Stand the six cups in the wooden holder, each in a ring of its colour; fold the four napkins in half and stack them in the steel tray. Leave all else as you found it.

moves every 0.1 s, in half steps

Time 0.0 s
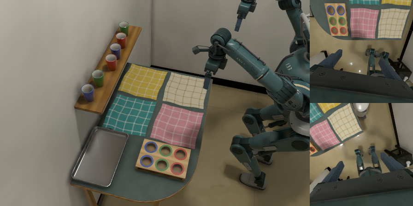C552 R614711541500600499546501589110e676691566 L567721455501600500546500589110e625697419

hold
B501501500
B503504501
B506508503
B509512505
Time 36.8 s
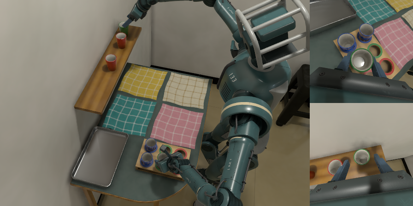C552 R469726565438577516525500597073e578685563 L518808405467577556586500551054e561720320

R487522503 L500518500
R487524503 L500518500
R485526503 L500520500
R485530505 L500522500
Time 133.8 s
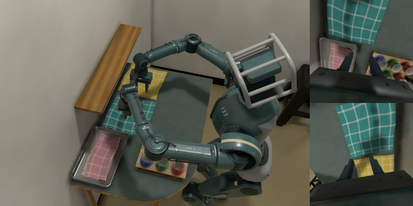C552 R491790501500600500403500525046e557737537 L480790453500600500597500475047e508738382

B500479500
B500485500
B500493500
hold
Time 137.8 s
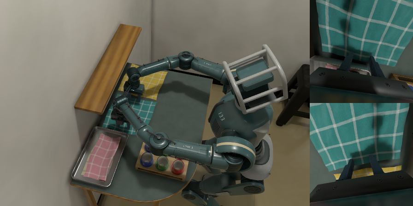C552 R479824510500600500403500525046e551765533 L467825462500600500597500475047e512766401

R500514502 L499512504
R500516500 L501514504
R500514500 L502514502
R500512500 L500512500
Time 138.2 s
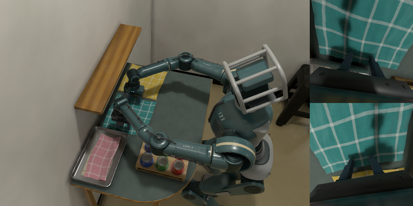C552 R479827510500600500403500525046e551766533 L467828462500600500597500475047e513767402

R500510500 L498510500
R500510500 L500510500
R500508500 L500508500
R500508500
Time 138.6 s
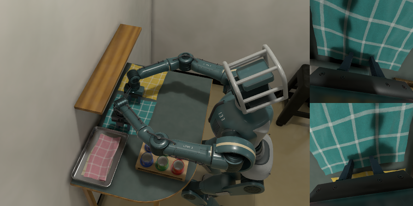C552 R479828510500600500403500525046e551767533 L467829462500600500597500475047e513768403

L500506500500500500497
hold
R500508500500500498490 L498504500500500500492
R500508500500500498490
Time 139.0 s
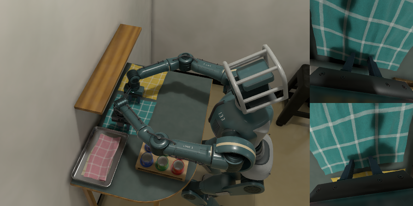C552 R479828510500600500403500525037e551767532 L467829462500600500597500475037e513768403

hold
hold
R502508500500500500492 L498504502500500500490
L498504502500500500490
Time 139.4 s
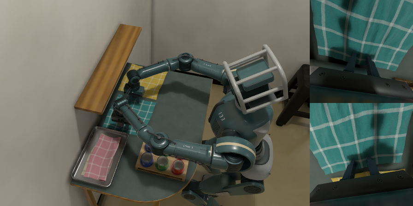C552 R479828510500600500403500525029e551767532 L467829462500600500597500475027e513768403

hold
hold
R500508502500500500490 L500504500500500500493
R500508502500500500490
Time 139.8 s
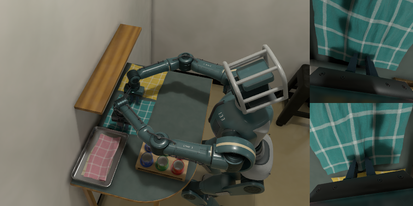C552 R479828510500600500403500525020e551767533 L467829462500600500597500474021e513768403

L498504500
hold
R500508502500500498492 L498504500500500500491
hold
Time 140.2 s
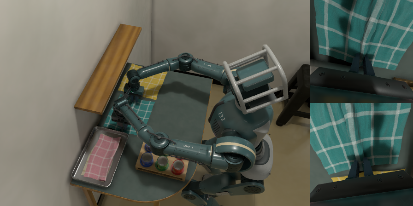C552 R479828510500600500403500525013e551767532 L467829462500600500597500474012e513768403

hold
hold
R500508502500500500494 L498504500500500500494
R500508502500500500494 L498504500500500500494
R502508500500502500495
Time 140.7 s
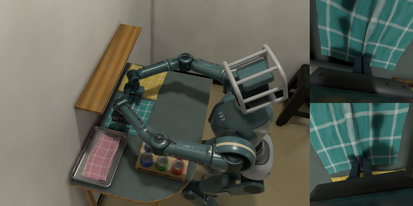C552 R479828510500600500403500525010e551767532 L467829462500600500597500474003e513768403

R502508500500502500495 L500504500500498500495
R500508502500500498495
hold
hold
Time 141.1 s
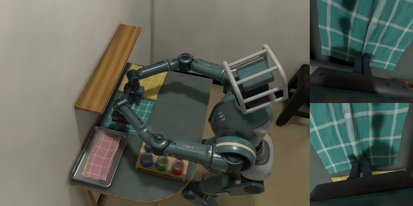C552 R479828510500600500403500525009e551767532 L467829462500600500597500475002e513768403

hold
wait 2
R502504500500500502500 L500502500502500502500
R502500500501500504500 L500498500501500504500
R500494502502500509500e507488516 L500490500503500507500
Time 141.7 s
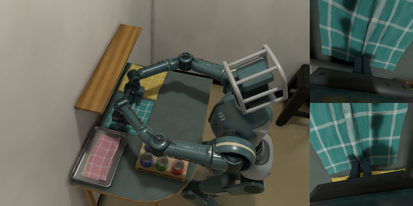C552 R479828510498600500403498525009e551767533 L467829462498600500597502475002e512768401

R500486502502500511500 L500482500502500511500e493482476
R502478500503500513500 L500476498503500513500
R502476500503500513500 L500474498503500513500
R500474500503500515500 L500476498503500513500
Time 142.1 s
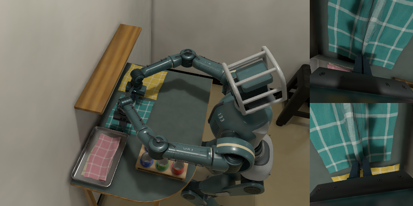C552 R480824510489599503404489525009e554764538 L467825462489599503596511475002e511765396

R502474500503500515500 L500474500505500515500
R504470499505500515500 L502472500505500517500
R502468498507500518500 L504468499504500519500
R502466498506500520500e522476523 L502464498506500520500
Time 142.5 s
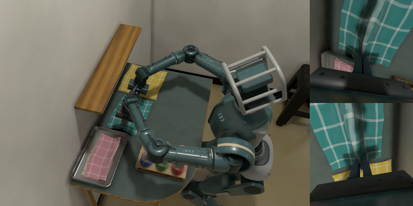C552 R480817510477597506406476524009e558761543 L468818462476597506594524476002e510761389

R502464500504500521500 L502462500506500520500
R502462500504500519500 L502460498504500519500
R504462499506500520500 L504462499504500519500
R505460497506500520500 L504462499506500520500
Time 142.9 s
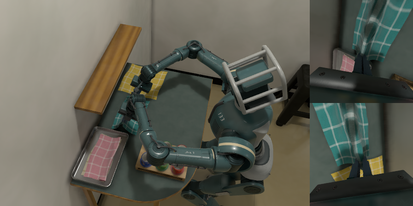C552 R481809509462592510411460523009e563757548 L468810462462592510589539477002e510756384

R504462499505500517500 L504460499504500519500
R504460499505500515500 L505458497505500517500
R507456497505500515500 L507456497505500517500
R507452495505500517500 L507454495505500517500
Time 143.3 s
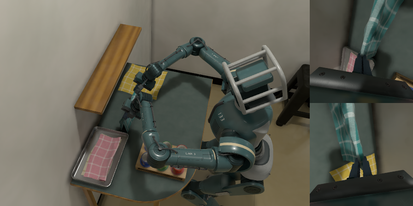C552 R482800509450586513417449522009e566754551 L470801461450585513583552479002e511751380

R507450495505500517500 L507452495505500515500
R508454493503500515500 L508454493503500515500
R506460493503500513500e511480504 L506458493503500513500e505474487
R503470496504500511500 L505470495502500511500
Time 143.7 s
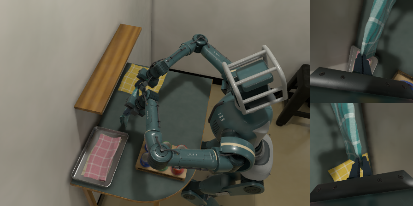C552 R483790508440579515424438520009e569750552 L471791460440579516576562480002e512747376

R503480496 L503480496501500506500
R502492498500500502500 L500490498
R500498500 L500496500
hold
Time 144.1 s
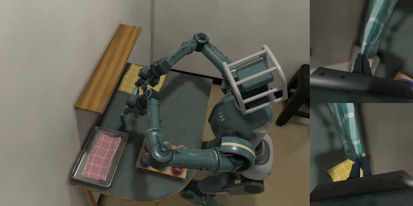C552 R484787507438577516426436520009e570749553 L472788460438577516574564480002e512745376

hold
hold
B500503500
B500509500
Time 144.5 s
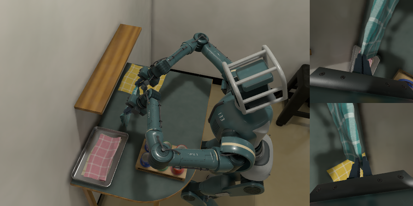C552 R484787507438577516426436520009e570749552 L472788460438577516574564480002e512745375

L498500498502500500500 B500516500
R500500498502500500500 L498500498 B500523500
R500500498 B499528499
B499531499
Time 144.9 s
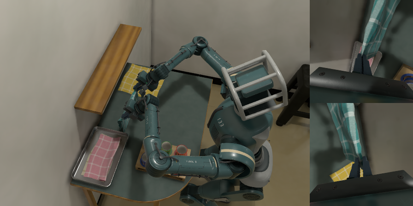C552 R482787498438577516426436519009e568749543 L469788451438577516574564481002e510745366

B499532499
B500532500
B500530500
B500525500
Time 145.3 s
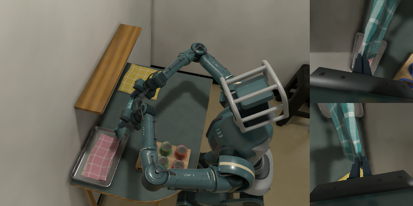C552 R479787486438577517426436519009e564749530 L466788439438577517574564481002e506745353

B499519499
B500512499
B500505500
hold
